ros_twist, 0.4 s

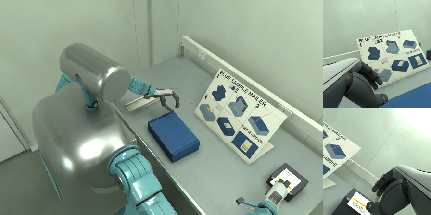R 550 -492 145, 66 17 -73, 74 -1 67, 25, tips 15 27 124, 21 67 125, 4 67 125. L 493 95 146, 16 -59 -80, -97 7 -24, 22, tips 15 -29 124, 21 -65 125, 4 -66 126. Base. Camera -92 -592 1093, 41 56 -72, 81 -59 0

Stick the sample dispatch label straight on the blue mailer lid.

right_twist: {linear: {x: 0.004, y: 0.003, z: -0.060}, angular: {x: 0.00, y: -0.29, z: 0.00}}
right_gripper: {position: 0.025}
right_thumb: {thumb_x: 0.000, thumb_y: 0.000, thumb_z: 0.000}
right_index: {index_x: 0.000, index_y: 0.000, index_z: 0.000}
right_middle: {middle_x: 0.000, middle_y: 0.000, middle_z: 0.000}
left_twist: {linear: {x: 0.000, y: 0.000, z: 0.000}, angular: {x: 0.00, y: 0.00, z: 0.00}}
left_gripper: {position: 0.022}
left_thumb: {thumb_x: 0.000, thumb_y: 0.000, thumb_z: 0.000}
left_index: {index_x: 0.000, index_y: 0.000, index_z: 0.000}
left_middle: {middle_x: 0.000, middle_y: 0.000, middle_z: 0.000}
cmd_vel: {linear: {x: 0.000, y: 0.000}, angular: {z: 0.000}}
